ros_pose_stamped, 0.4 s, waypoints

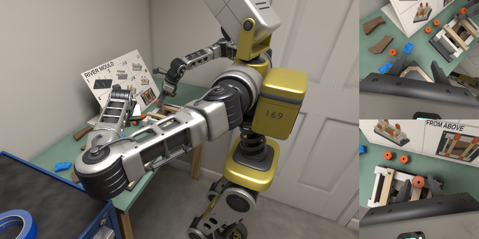R 472 -137 80, 39 23 -89, 51 -86 0, 44. L 427 156 135, 38 -45 -81, -77 -64 0, 65. Base. Camera -71 671 614, 39 -74 -55, -88 -48 2
right_pose: {position: {x: 0.4718, y: -0.1369, z: 0.0799}, orientation: {x: -0.938, y: -0.259, z: -0.223, w: 0.062}}
right_gripper: {position: 0.0437}
left_pose: {position: {x: 0.4269, y: 0.1563, z: 0.1348}, orientation: {x: 0.860, y: -0.405, z: 0.280, w: 0.132}}
left_gripper: {position: 0.0647}
base: {forward: 0.0000, left: 0.0000, turn_left: 0.000}

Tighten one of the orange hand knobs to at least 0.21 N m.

right_pose: {position: {x: 0.4717, y: -0.1372, z: 0.0797}, orientation: {x: -0.838, y: -0.508, z: -0.173, w: 0.101}}
left_pose: {position: {x: 0.4269, y: 0.1556, z: 0.1347}, orientation: {x: 0.860, y: -0.405, z: 0.281, w: 0.132}}
